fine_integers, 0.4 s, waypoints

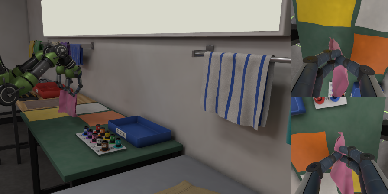R 493 -92 192, 0 0 -100, -100 4 0, 0, tips 0 -3 146, 12 8 147, -12 7 147. L 492 85 193, 0 0 -100, 100 0 0, 0, tips 0 0 141, 12 -5 143, -12 0 146. Base. Camera 41 -1515 487, 53 82 -21, 84 -54 0
49260,-9197,19243,-21714,22663,-4,0,0,-334,14574,1151,757,14681,-1151,654,14685,49189,8495,19311,22220,22204,-54,0,0,34,14115,1151,-502,14287,-1152,36,14572,0,0,0

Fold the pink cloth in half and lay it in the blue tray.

53431,-11076,20329,-21904,22489,99,0,0,2244,12927,1152,-1301,13625,-1151,-1448,13632,53397,6871,20343,22223,22209,45,0,0,-1411,13276,1152,380,13864,-1151,1880,13496,2,32,1
